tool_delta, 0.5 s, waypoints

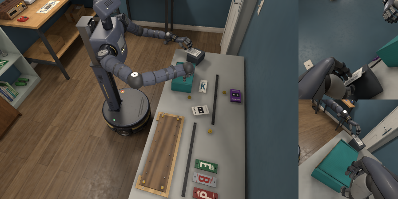R 175 972 905, 0 100 0, 25 0 97, 30, tips 15 25 124, 21 69 125, 4 69 125, -12 70 122, -28 72 109. L 257 1055 1323, 60 61 -52, -47 79 40, 19, tips 15 -30 124, 21 -64 125, 4 -63 125, -13 -65 121, -28 -66 109. Base. Camera 1135, -6 80 60, 100 8 0

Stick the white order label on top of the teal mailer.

R500500500500500500501t500499500i500500500m500500500l500500500 L500499502500500500485t500493500i500509500m500510500r500510500l500511500 B500500500
